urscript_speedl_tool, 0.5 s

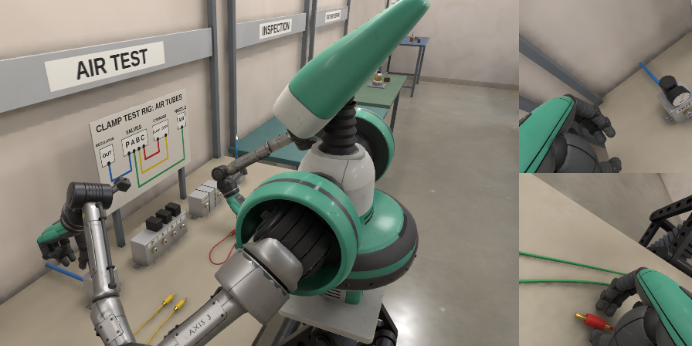R -35 783 1160, 0 100 0, 79 0 -62, 23, tips 15 28 124, 24 66 125, 7 66 125, -10 40 66, -22 39 60. L -393 544 672, 0 100 0, 91 0 -41, 24, tips 15 -27 124, 24 -66 125, 6 -66 125, -10 -41 66, -21 -39 60. Base. Camera 798, 1 44 90, 100 -1 0

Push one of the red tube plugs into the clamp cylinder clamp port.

speedl(in_tool([0.000, 0.000, 0.001, 0.00, 0.00, 0.00]), a=5) # right
rq_move(239) # right
set_thumb([0.002, 0.027, -0.006]) # right
set_index([-0.002, -0.012, -0.002]) # right
set_middle([-0.002, -0.009, -0.005]) # right
set_ring([0.001, 0.000, -0.005]) # right
set_little([0.001, 0.000, -0.005]) # right
speedl(in_tool([0.000, 0.000, 0.000, 0.00, 0.00, 0.00]), a=5) # left
rq_move(190) # left
set_thumb([0.000, 0.000, 0.000]) # left
set_index([0.000, 0.000, 0.000]) # left
set_middle([0.000, 0.000, 0.000]) # left
set_ring([0.000, 0.000, 0.000]) # left
set_little([0.000, 0.000, 0.000]) # left
set_base([0.000, 0.000, 0.000])
